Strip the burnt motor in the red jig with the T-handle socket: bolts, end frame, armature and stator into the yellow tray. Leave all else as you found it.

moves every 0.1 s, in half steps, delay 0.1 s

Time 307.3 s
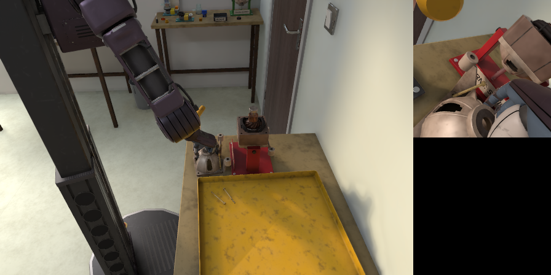C539 R490678446499600499598501519046t512500604i513579605m506537554r492534549l482534544e477596386

Rt500501500m499499508l500499505
Rm500500504r500500502
R498496500m500500502r500500502
R500486500
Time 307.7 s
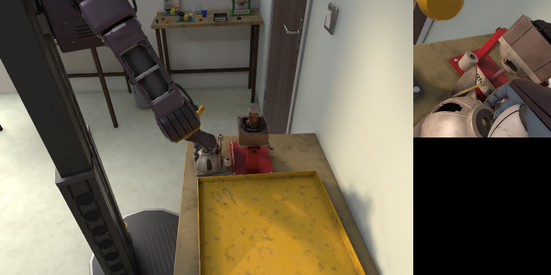C539 R490678446499600499598501519045t512500604i513579605m505536562r492534553l482533549e477596386

R500472502r500500502l500500501
R500460502
R500460500
R500476500r500500501
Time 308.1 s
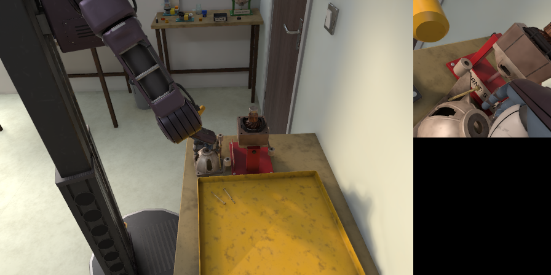C539 R490671446499600499598501519045t512500604i513579605m505536562r492534555l482533550e478595382

hold
hold
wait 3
R501500504
hold
